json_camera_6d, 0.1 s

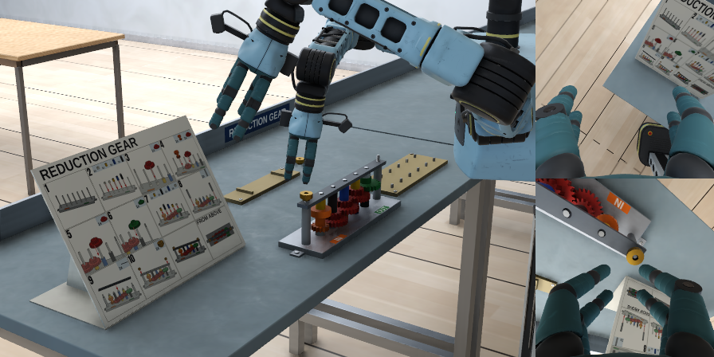R 61 -14 1725, -15 93 33, -5 33 -94, 33, tips 19 -25 131, 19 25 131, -19 23 131, -19 -24 131. L -55 -96 1257, -47 83 31, 3 -34 94, 112, tips 19 66 131, 19 -66 131, -19 -66 131, -19 66 131. Base. Camera 733, 0 -94 -34
{"right": {"position": [0.061, -0.014, 1.725], "rotation": [0.987, 0.161, 0.004, -0.049, 0.327, -0.944], "gripper": 0.033, "thumb": [0.019, -0.025, 0.131], "index": [0.019, 0.025, 0.131], "middle": [-0.019, 0.023, 0.131], "ring": [-0.019, -0.024, 0.131]}, "left": {"position": [-0.055, -0.096, 1.257], "rotation": [-0.884, -0.447, -0.137, 0.025, -0.338, 0.941], "gripper": 0.112, "thumb": [0.019, 0.066, 0.131], "index": [0.019, -0.066, 0.131], "middle": [-0.019, -0.066, 0.131], "ring": [-0.019, 0.066, 0.131]}, "base": [0.000, 0.000, 0.000]}

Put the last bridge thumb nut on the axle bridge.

{"right": {"position": [0.062, -0.033, 1.762], "rotation": [0.990, 0.136, 0.047, 0.000, 0.328, -0.945], "gripper": 0.033, "thumb": [0.019, -0.025, 0.131], "index": [0.019, 0.025, 0.131], "middle": [-0.019, 0.024, 0.131], "ring": [-0.019, -0.024, 0.131]}, "left": {"position": [-0.055, -0.096, 1.257], "rotation": [-0.884, -0.448, -0.137, 0.025, -0.337, 0.941], "gripper": 0.112, "thumb": [0.019, 0.066, 0.131], "index": [0.019, -0.066, 0.131], "middle": [-0.019, -0.066, 0.131], "ring": [-0.019, 0.066, 0.131]}, "base": [0.000, 0.000, 0.000]}
